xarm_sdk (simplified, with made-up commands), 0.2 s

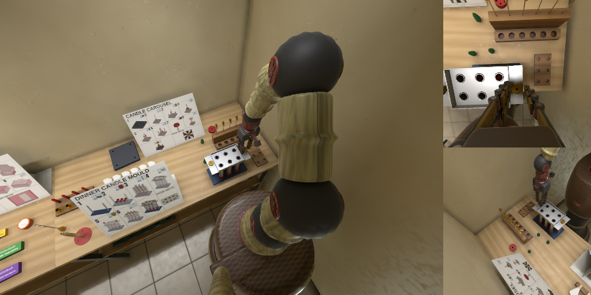R 415 -155 1020, 1 0 -100, 1 -100 0, 34. Base. Camera 37 161 1846, 45 -21 -87, -43 -90 0
arm.set_servo_cartesian([414.6, -154.8, 1019.8, -180.0, -0.5, 0.4])
arm.set_gripper_position(216)
base.move(0.0, 0.0, 0.0)

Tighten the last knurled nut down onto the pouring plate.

arm.set_servo_cartesian([415.4, -156.0, 1020.3, -180.3, -0.1, 30.9])
